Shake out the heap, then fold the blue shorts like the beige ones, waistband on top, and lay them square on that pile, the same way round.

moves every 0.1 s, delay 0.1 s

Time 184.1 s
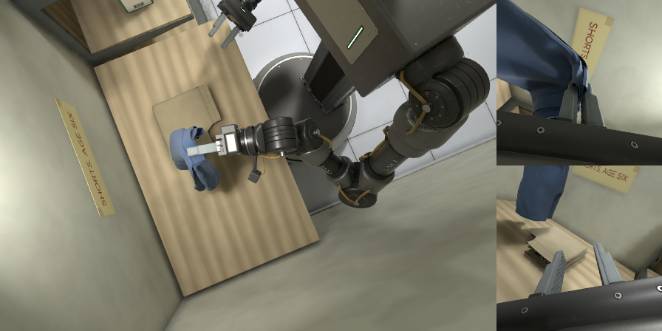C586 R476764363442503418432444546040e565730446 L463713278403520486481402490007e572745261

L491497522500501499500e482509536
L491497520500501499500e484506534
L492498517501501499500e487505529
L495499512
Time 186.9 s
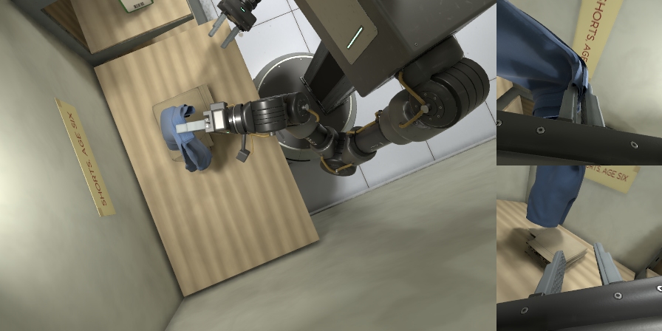C586 R476764363442503418432444546040e565730446 L458712289403523488478403490007e563748278

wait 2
B498500497
B490500484
B480501467
R503499503 L503498504 B472501453
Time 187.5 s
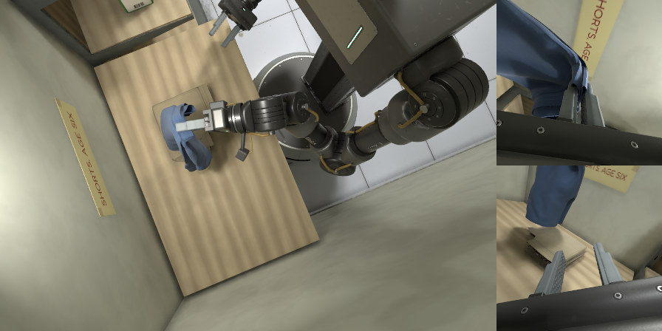C586 R477764367440504420433444548040e573730449 L457712293403524492477403490007e563748280

B470501450
B474501457
B484500473
hold
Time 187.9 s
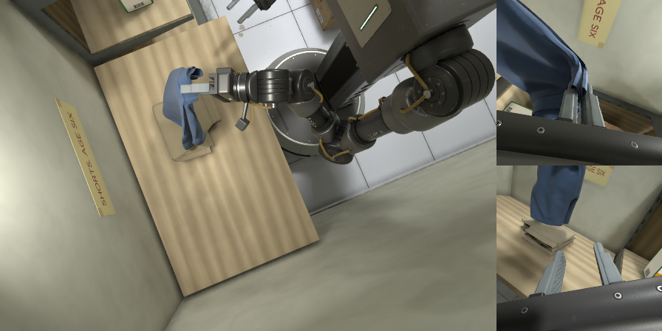C586 R491763387429503429440444557040e593730453 L461711317403523505477403494007e562748288

R495501496
L497501497
hold
hold
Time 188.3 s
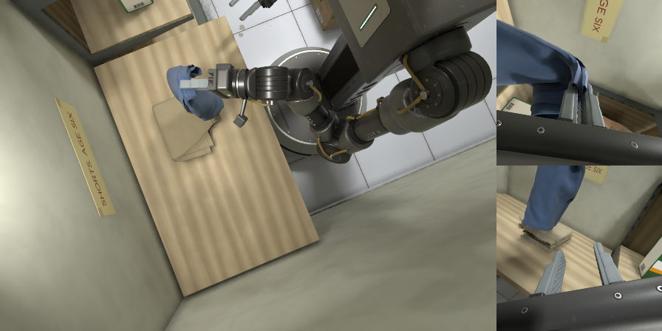C586 R490764386429504430440444557040e593730453 L459712316403523505476403494007e562748287

hold
R500500499
hold
hold
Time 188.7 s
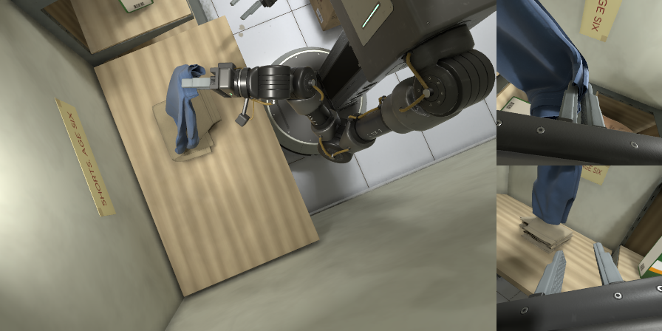C586 R491763386429503430440444557040e593730453 L460712316403523505476403494007e562748287

hold
hold
hold
hold
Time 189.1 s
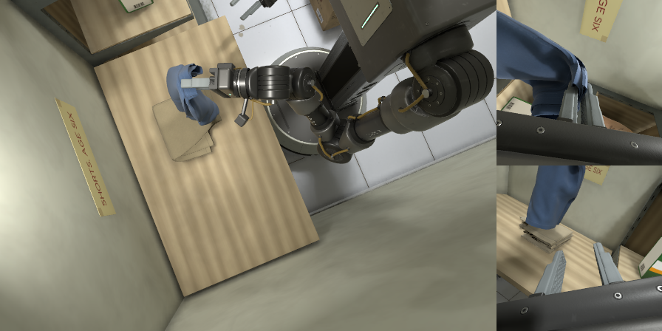C586 R491763386429503430440444557040e593730453 L460711316403523505477403494007e562748287

hold
hold
hold
hold
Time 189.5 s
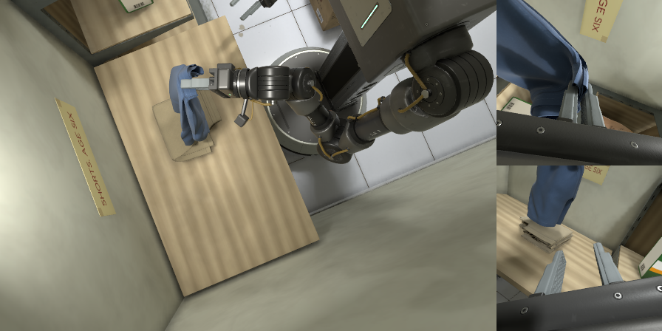C586 R491763386429503430440444557040e593730453 L460712316403523505476403494007e562748287

hold
hold
hold
hold
